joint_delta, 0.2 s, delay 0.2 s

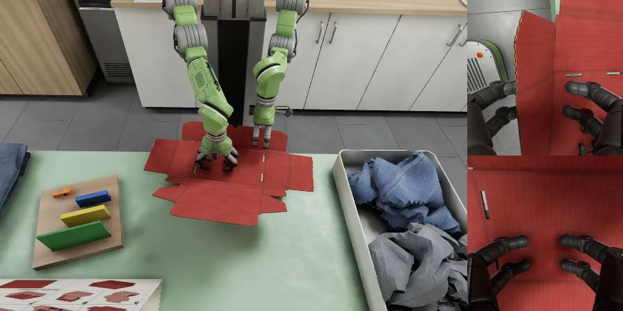R joints -16 11 50 30 36 -112 -31, 563 -55 805, -1 0 -100, 10 100 0, 38, tips 19 -28 134, 18 26 134, -18 28 133, -18 -28 134. L joints -16 -9 28 95 44 -129 -126, 469 95 831, 19 -1 -98, 97 -14 19, 47, tips 18 32 130, 18 -32 130, -18 -32 131, -18 32 131. Torso joints 716. Base. Camera 1145 -25 1590, -62 3 -78, 1 100 3

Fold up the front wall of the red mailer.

R506542427481467573481496t500505497i500500498m500496498r500506496 L478510496490487518511501t500501501i500500499m500500500r500500500 B500500500
